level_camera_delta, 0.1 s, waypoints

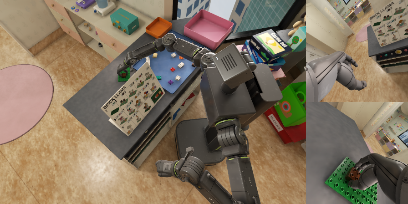R -300 1133 817, -1 100 -1, -100 -1 -7, 30, tips 13 16 105, 20 58 106, 5 58 105, -9 36 47, -18 35 43. L 7 828 89, 0 100 0, 99 0 -17, 30, tips 13 -10 104, 12 -69 105, 5 -37 63, -8 -34 55, -17 -32 50. Base. Camera 1157, -5 89 45, 100 6 0

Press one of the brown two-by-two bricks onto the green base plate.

R503487502500501500503t500499500i500503500m500503500r501498501l500500500 L501500500500500500501t499500501i500500500m500500500r500500499l500500500 B500500500
